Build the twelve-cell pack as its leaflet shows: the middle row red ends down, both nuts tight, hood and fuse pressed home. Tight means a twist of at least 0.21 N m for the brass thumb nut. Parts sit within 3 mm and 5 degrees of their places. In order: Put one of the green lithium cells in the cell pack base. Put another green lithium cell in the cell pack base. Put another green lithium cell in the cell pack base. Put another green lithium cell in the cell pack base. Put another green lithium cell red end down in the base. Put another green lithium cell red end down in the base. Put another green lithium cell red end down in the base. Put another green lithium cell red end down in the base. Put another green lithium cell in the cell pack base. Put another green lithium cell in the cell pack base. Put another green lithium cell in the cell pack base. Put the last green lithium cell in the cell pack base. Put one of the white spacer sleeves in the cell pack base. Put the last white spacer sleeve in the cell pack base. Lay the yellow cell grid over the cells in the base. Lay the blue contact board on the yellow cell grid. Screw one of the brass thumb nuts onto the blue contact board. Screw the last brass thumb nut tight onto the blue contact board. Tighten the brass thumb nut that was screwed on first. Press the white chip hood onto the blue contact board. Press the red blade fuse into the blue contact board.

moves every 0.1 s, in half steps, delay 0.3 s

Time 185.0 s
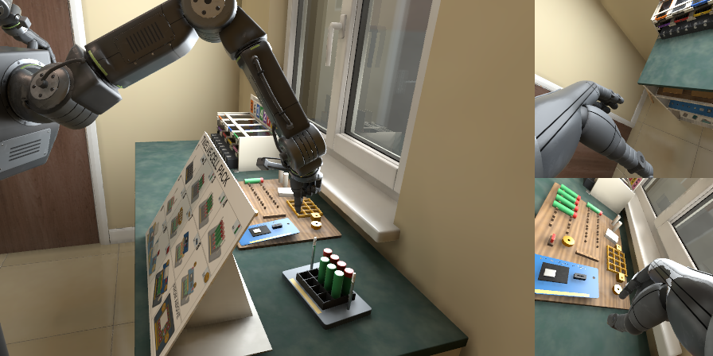C522 R526587442506600505522493597014t513521605i513558605m506536562r492534555l482533550e475488434 L333533542500600500472500404080t513510603i518411604m503410605r489410602l476412586e260481481

R446520639497476480500e481500553
R446520639497476480500e470510585
R445520636497476480500e449522623
R445522636499476481500e429536648
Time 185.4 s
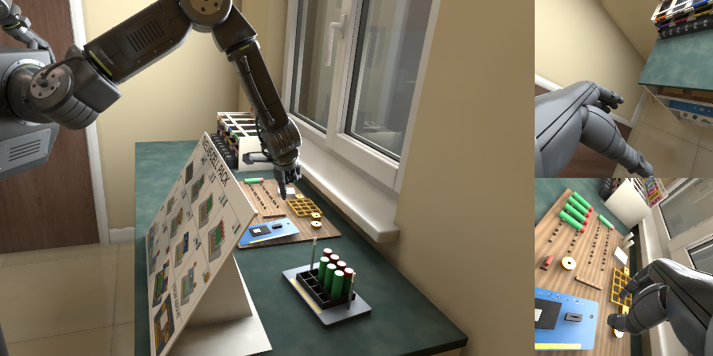C522 R517591467517598504507495600014t513521605i513558605m506536562r492534555l482533550e471486442 L333533542500600500472500404080t513510603i518411604m503410605r489410602l476412586e260481481

R442524637500476479500e408548657
R440526637502476480500e392560652
R438526636502476480500e381572641
R439526634502476480500e375584627
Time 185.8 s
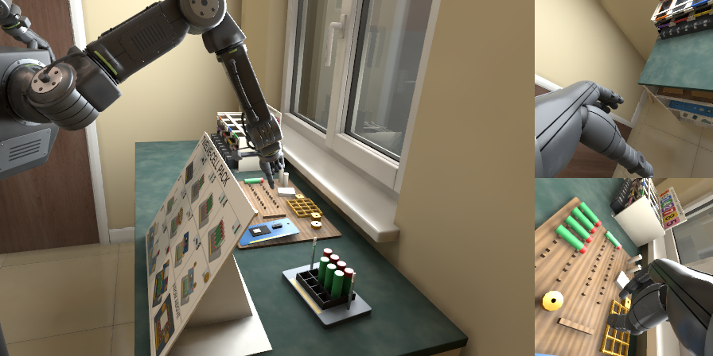C522 R509594489527596505493497600014t513521605i513558605m506536562r492534555l482533550e464488459 L333533541500600500472500404080t513510603i518411604m503410605r489410602l476412586e260480481

R439526634504476480500e382582602
R442530629503478482500
R447536620502482486500e442560544
R456542604503488490500e474548524
